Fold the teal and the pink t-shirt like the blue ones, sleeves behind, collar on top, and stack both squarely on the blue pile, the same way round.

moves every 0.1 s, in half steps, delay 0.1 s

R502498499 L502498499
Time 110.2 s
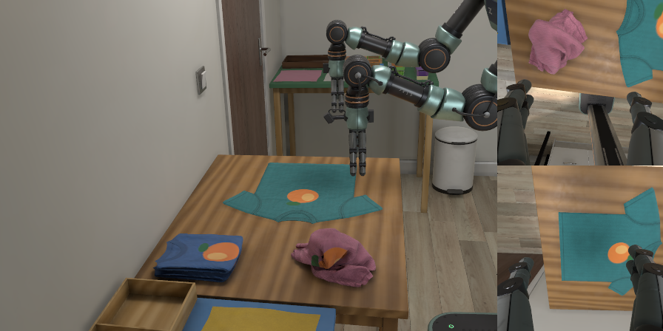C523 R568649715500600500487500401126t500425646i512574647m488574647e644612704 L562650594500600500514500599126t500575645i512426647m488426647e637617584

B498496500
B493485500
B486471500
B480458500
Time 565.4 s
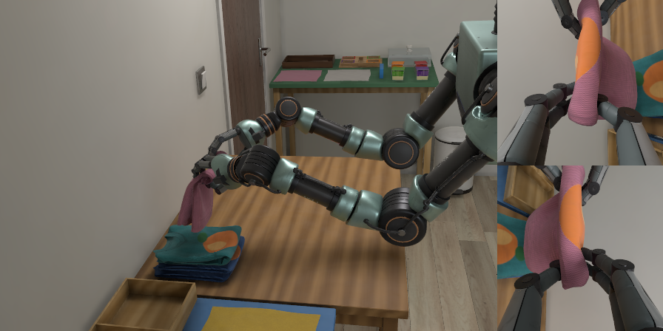C523 R468645598414537464457410510006t500483646i512506647m488507647e593649604 L462645571438537569543590490004t500513646i512492647m488492647e572649511

R467496507501504502500 L467498505498496506500
R467496505501504502500 L467498505498496506500
R467498505503504503500 L467498507499496504500
R467500505503504503500 L467498507499496504500
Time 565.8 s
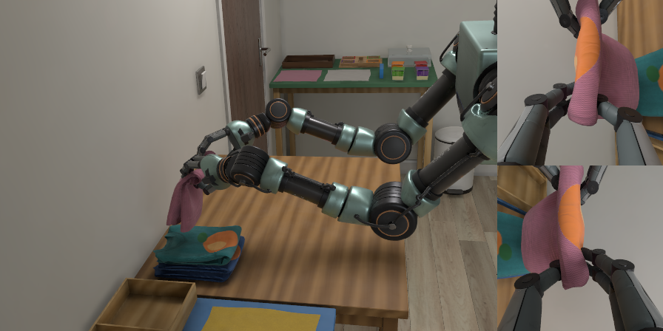C523 R460645599412535467460409509006t500483646i512506647m488507647e587644605 L454645572435535567540591491004t500513646i512492647m488492647e566644512

R467500507503506503500 L467500505499496504500
R467500507 L467502505499496502500
R469504505502504501500 L469504505499496502500
R469506505502504501500 L469506505499496504500
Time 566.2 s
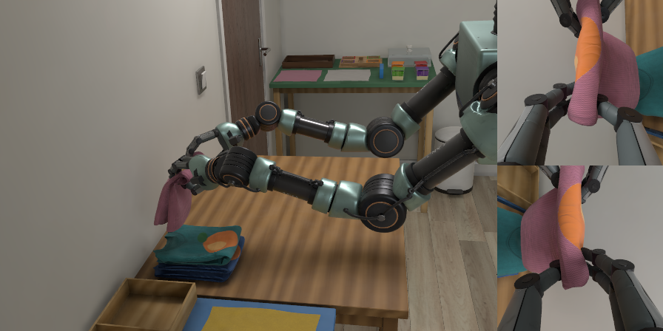C523 R452646601411535470461408509006t500483646i512506647m488507647e582639606 L446646573432535565539592491004t500513646i512492647m488492647e560639513

R471508506501504502500 L469508505499496504500
R471510506503504503500 L469510505497496503500
R473516506504506501500 L474514505498494501500
R480522504 L480522504499496502500
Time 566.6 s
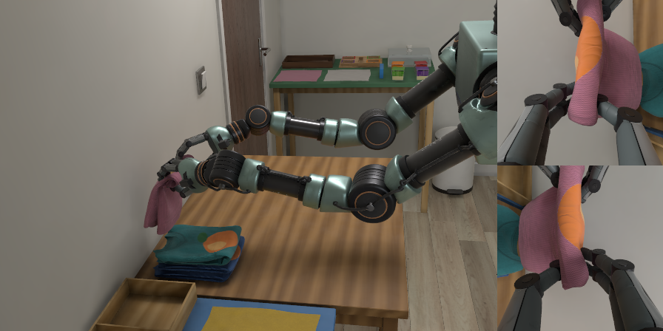C523 R445649602410534474463408508006t500483646i512506647m488507647e577633607 L439648575430534563537592491004t500513646i512492647m488492647e556633513

R487528502 L487528502499498502500
R493530502 L494532500
R498532501 L498530499
R500530500 L500530500
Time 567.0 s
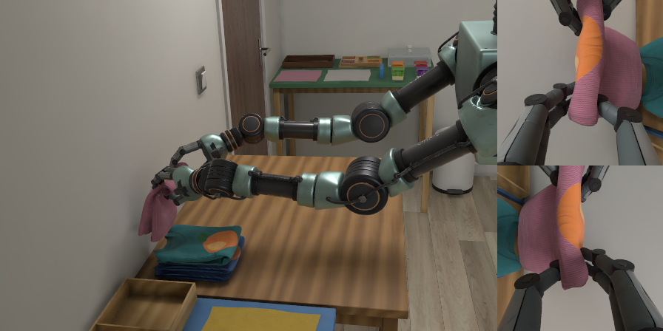C523 R441655602409534475463408508006t500483646i512506647m488507647e574629608 L435655575429534562537593492004t500513646i512492647m488492647e553630514

R502528499 L501526498
R504520499 L502520499
R506514500 L507516498
R506506500 L507506498
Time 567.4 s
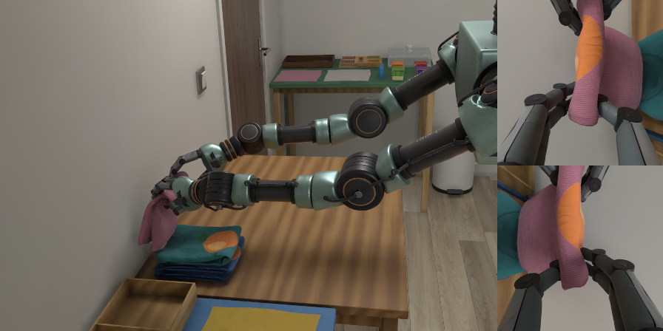C523 R441661602409534475463407508006t500483646i512506647m488507647e573627609 L434661575429534561537593492004t500513646i512492647m488492647e551628513

L507500498
hold
hold
hold
